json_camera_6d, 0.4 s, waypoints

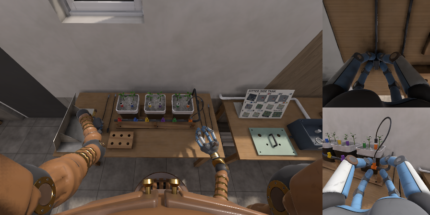R 295 167 994, -32 -80 50, 70 16 70, 37, tips 0 -28 179, 28 0 179, 0 28 179, -28 0 179. L -553 193 1194, -1 50 86, 72 -60 36, 24, tips 0 16 180, 16 -1 180, 0 -27 179, -28 0 179. Base. Head 0 57. Camera 1116, 0 -54 -84
{"right": {"position": [0.295, 0.167, 0.994], "rotation": [0.642, -0.576, -0.507, 0.695, 0.157, 0.701], "gripper": 0.037, "thumb": [0.000, -0.028, 0.179], "index": [0.028, 0.000, 0.179], "middle": [0.000, 0.028, 0.179], "ring": [-0.028, 0.000, 0.179]}, "left": {"position": [-0.553, 0.193, 1.194], "rotation": [-0.698, -0.620, 0.358, 0.716, -0.600, 0.355], "gripper": 0.024, "thumb": [0.000, 0.016, 0.180], "index": [0.016, -0.001, 0.180], "middle": [0.000, -0.027, 0.179], "ring": [-0.028, 0.000, 0.179]}, "base": [0.000, 0.000, 0.000], "head": [0.000, 0.999]}

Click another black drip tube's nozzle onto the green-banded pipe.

{"right": {"position": [0.295, 0.168, 0.993], "rotation": [0.642, -0.576, -0.506, 0.695, 0.158, 0.701], "gripper": 0.036, "thumb": [0.000, -0.028, 0.179], "index": [0.028, 0.000, 0.179], "middle": [0.000, 0.028, 0.179], "ring": [-0.028, 0.000, 0.179]}, "left": {"position": [-0.553, 0.195, 1.192], "rotation": [-0.708, -0.611, 0.353, 0.706, -0.611, 0.359], "gripper": 0.002, "thumb": [0.000, 0.005, 0.174], "index": [0.000, 0.000, 0.171], "middle": [0.000, -0.013, 0.172], "ring": [-0.013, 0.000, 0.172]}, "base": [0.000, 0.000, 0.000], "head": [0.000, 0.999]}
